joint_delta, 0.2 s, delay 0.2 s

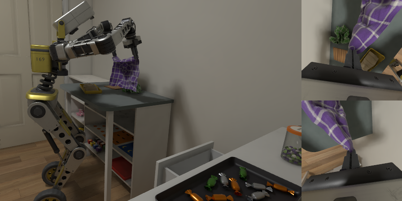R joints 102 41 -69 95 90 -99 -57, 501 -168 1107, 35 14 -93, 86 34 37, 3. L joints 124 26 -88 108 102 -102 13, 399 83 1108, 35 15 -92, -86 -35 -38, 2. Torso joints 352. Base. Camera 161 -1490 1142, 32 92 -23, 95 -31 7

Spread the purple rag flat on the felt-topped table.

R495435492396457536454501 L483549484471439507410498 B500500500
